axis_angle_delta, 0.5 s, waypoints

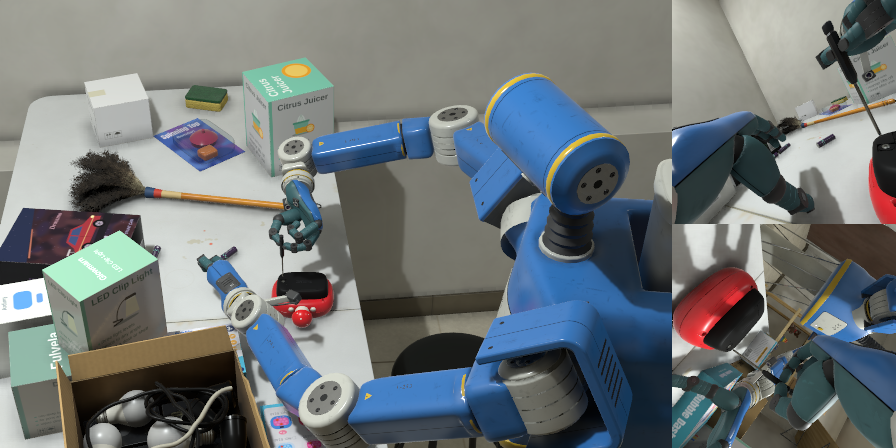R 527 -302 145, 50 85 -18, -86 50 -3, 0, tips 18 36 107, 20 54 108, 6 45 63. L 636 -290 49, 21 -62 -76, -66 49 -58, 85, tips 15 3 124, 21 -97 125, 4 -97 125. Base. Camera 262 1217 1363, 8 -79 -60, -99 -11 0

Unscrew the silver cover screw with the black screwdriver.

right position: 0.3 -0.3 0.3; rotation: 0.02 -0.02 -1.00 48.0; gripper: 0.0; thumb: 0.0 0.3 -0.1; index: 0.0 -0.4 -0.3; middle: 0.0 -0.1 0.1
left position: -0.1 0.0 0.1; rotation: 0.36 -0.91 0.21 0.1; gripper: 8.5; thumb: 0.0 0.0 0.0; index: 0.0 0.0 0.0; middle: 0.0 0.0 0.0
base: 0.0 0.0 0.0
